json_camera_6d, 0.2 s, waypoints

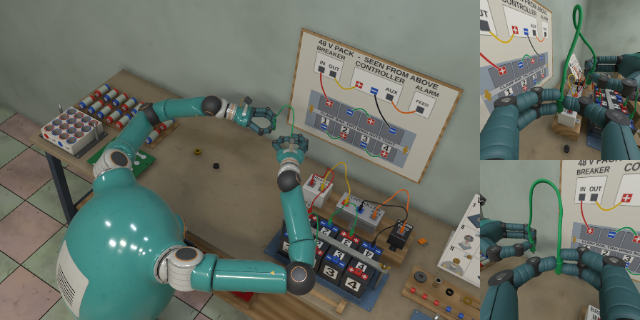R 176 -78 1791, 11 -62 78, 99 5 -10, 3, tips 0 -12 129, 12 7 130, -12 8 131. L 124 -122 1845, 96 29 0, -22 72 -66, 3, tips 0 11 130, 12 -8 130, -12 -11 131. Base. Camera 1603, 5 -68 -73
{"right": {"position": [0.176, -0.078, 1.791], "rotation": [-0.023, -0.785, -0.619, 0.994, 0.050, -0.101], "gripper": 0.003, "thumb": [0.000, -0.012, 0.129], "index": [0.012, 0.007, 0.130], "middle": [-0.012, 0.008, 0.131]}, "left": {"position": [0.124, -0.122, 1.845], "rotation": [0.193, -0.632, -0.751, -0.218, 0.719, -0.660], "gripper": 0.003, "thumb": [0.000, 0.011, 0.130], "index": [0.012, -0.008, 0.130], "middle": [-0.012, -0.011, 0.131]}, "base": [0.000, 0.000, 0.000]}

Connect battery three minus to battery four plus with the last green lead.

{"right": {"position": [0.176, -0.078, 1.791], "rotation": [-0.026, -0.784, -0.620, 0.994, 0.048, -0.102], "gripper": 0.000, "thumb": [0.000, 0.009, 0.112], "index": [0.012, -0.012, 0.117], "middle": [-0.012, -0.013, 0.117]}, "left": {"position": [0.125, -0.122, 1.845], "rotation": [0.194, -0.631, -0.751, -0.218, 0.719, -0.661], "gripper": 0.000, "thumb": [0.000, -0.011, 0.111], "index": [0.012, 0.010, 0.118], "middle": [-0.012, 0.011, 0.117]}, "base": [-0.006, -0.028, 0.023]}
